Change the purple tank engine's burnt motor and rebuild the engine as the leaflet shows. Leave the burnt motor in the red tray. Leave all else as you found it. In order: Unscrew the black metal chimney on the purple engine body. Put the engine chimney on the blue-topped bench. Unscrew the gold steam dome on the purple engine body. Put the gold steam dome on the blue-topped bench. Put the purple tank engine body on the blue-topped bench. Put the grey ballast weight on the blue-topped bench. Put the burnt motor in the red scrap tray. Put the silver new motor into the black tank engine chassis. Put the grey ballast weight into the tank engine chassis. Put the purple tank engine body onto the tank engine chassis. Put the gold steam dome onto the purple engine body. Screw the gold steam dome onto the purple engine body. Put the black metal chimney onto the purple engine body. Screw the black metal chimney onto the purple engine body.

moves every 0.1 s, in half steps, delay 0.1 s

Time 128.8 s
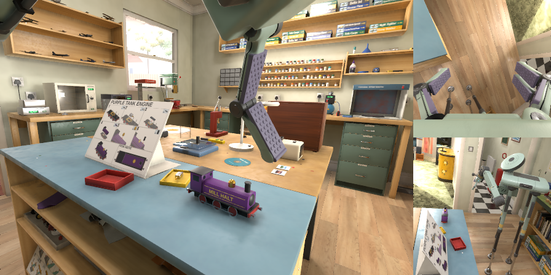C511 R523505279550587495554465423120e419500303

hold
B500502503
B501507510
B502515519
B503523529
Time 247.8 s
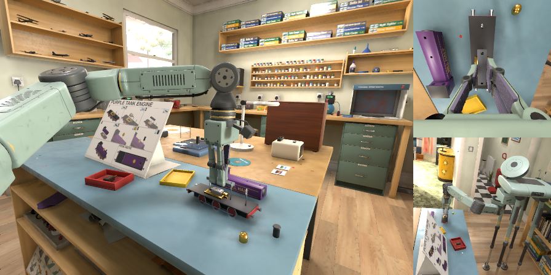C511 R509550377500600500438500421017e419497372

R500510500
R500510500
R500510500
R500510500
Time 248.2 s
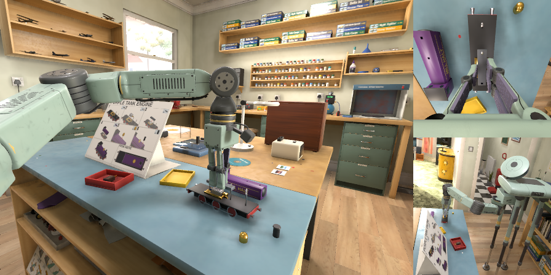C511 R509552377500600500438500421017e419498372

R500510500
R500512500
R500510500
R500508500
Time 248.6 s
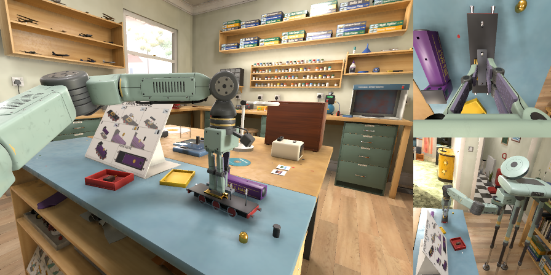C511 R509555377500600500438500421017e419499373

hold
hold
R500502500500502500514
hold
R500502500500500500500
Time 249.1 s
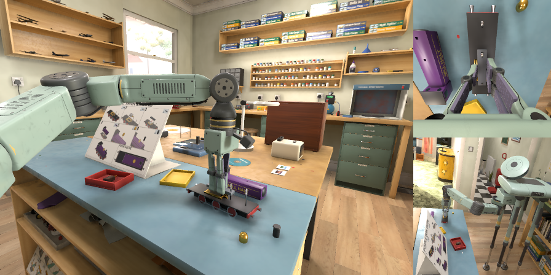C511 R509555377500600500438500422018e419499373

hold
hold
hold
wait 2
R500488500
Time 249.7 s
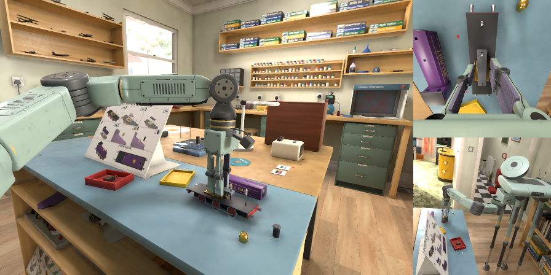C511 R509555377500600500438500422031e419499373

R500474500498500500532
R507462503497500495500
R517458509494500491500
R529466518487500483500
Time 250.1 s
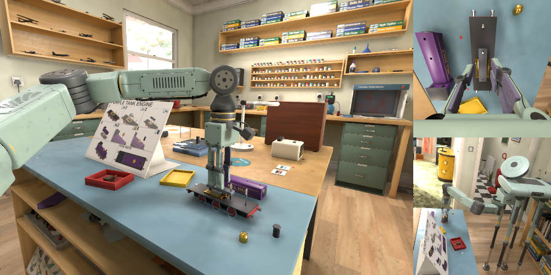C511 R510549378503600498438500422042e419498372

R538480524480500476500
R544494527479498471500
R548500528477498469500
R548506528479500471500
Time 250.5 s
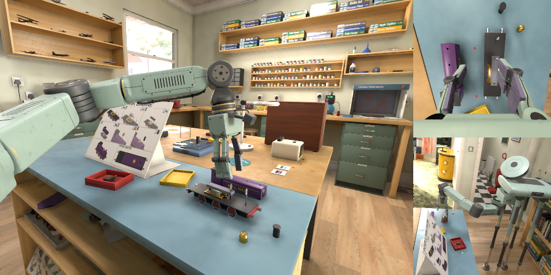C511 R518546382519597485438500421063e419504374

R548510528477500471500
R548512528479498471500
R546514527479498471500
R544516527479500471500
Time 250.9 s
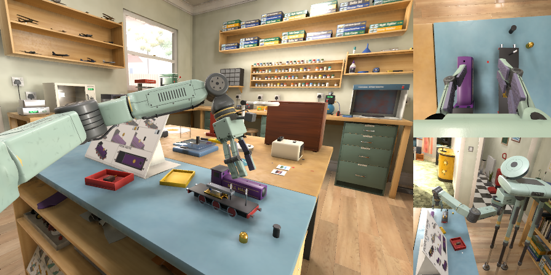C511 R528548388538588471439500421063e421515377

R542518526481500472500
R535516521484498479500
R529514516487498481500
R518512512490500488500
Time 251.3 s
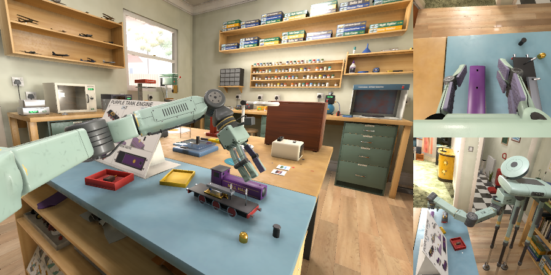C511 R536551393552575460439500421063e425527378

R511508508493500493500
R506504503
R502502500500500498500
hold
